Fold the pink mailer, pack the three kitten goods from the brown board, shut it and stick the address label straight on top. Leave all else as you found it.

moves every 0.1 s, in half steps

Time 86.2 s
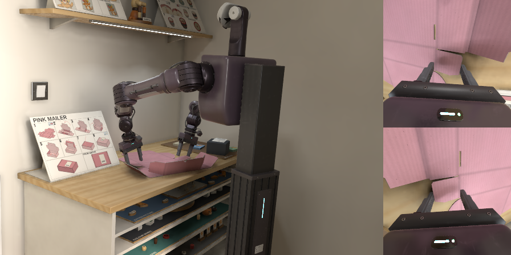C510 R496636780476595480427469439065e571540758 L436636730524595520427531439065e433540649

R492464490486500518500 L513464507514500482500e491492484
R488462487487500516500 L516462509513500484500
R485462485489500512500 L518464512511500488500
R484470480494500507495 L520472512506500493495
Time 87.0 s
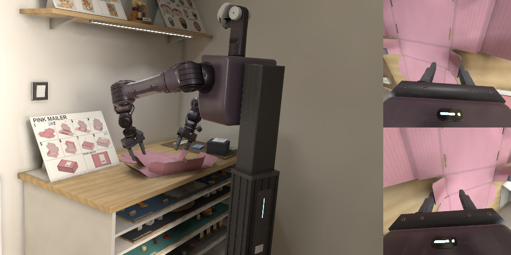C510 R492630776469591474430459442060e574539758 L440630734531591526430540442055e432539647

R500508498505500495495 L500510498497500505495
R499504496502500498495
R497504495500500500495 L506504501500502500495
R501502496500500502495
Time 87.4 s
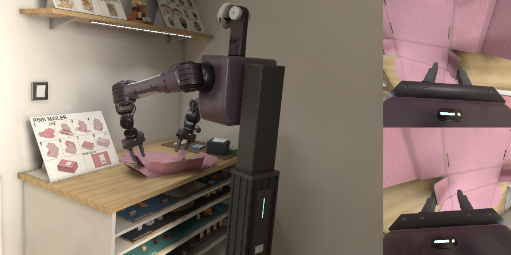C510 R492631776471593476428463441050e572540758 L440631734529593524428538441045e433539648

R503496496500500502495 L502496498500500500495
R503496496500500500495 L501496496
R503496496500500500495 L501498496500500500495
R502498498500500500495
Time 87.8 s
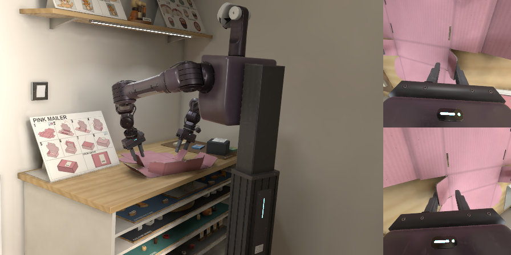C510 R492631776471593476429462441040e573540758 L440631734529593524428537441035e433539648

R502498498500500500495 L502498498500500500495
R501498496500500500495
R501498496500500500495 L502498498500500500495
R503498496500500500495
